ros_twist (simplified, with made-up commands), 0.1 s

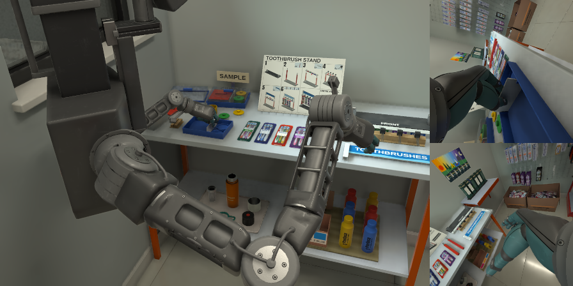R 606 -186 342, 18 74 -65, 86 -44 -27, 96, tips 15 -12 123, 21 106 124, 4 106 125, -13 107 122. L 493 586 38, 51 40 -76, -72 69 -12, 0, tips 16 -39 124, 28 -50 126, 7 -52 126, -10 -43 56. Base. Camera 7 -939 871, 26 82 -51, 94 -34 -6

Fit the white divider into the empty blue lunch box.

right_twist: {linear: {x: 0.000, y: 0.000, z: 0.000}, angular: {x: 0.00, y: 0.00, z: 0.00}}
right_gripper: {position: 0.096}
right_thumb: {thumb_x: 0.000, thumb_y: 0.000, thumb_z: 0.000}
right_index: {index_x: 0.000, index_y: 0.000, index_z: 0.000}
right_middle: {middle_x: 0.000, middle_y: 0.000, middle_z: 0.000}
right_ring: {ring_x: 0.000, ring_y: 0.000, ring_z: 0.000}
left_twist: {linear: {x: 0.000, y: 0.000, z: 0.000}, angular: {x: 0.00, y: 0.00, z: 0.00}}
left_gripper: {position: 0.000}
left_thumb: {thumb_x: 0.000, thumb_y: 0.000, thumb_z: 0.000}
left_index: {index_x: 0.000, index_y: 0.000, index_z: 0.000}
left_middle: {middle_x: 0.000, middle_y: 0.000, middle_z: 0.000}
left_ring: {ring_x: 0.000, ring_y: 0.000, ring_z: 0.000}
cmd_vel: {linear: {x: 0.000, y: 0.000}, angular: {z: 0.00}}
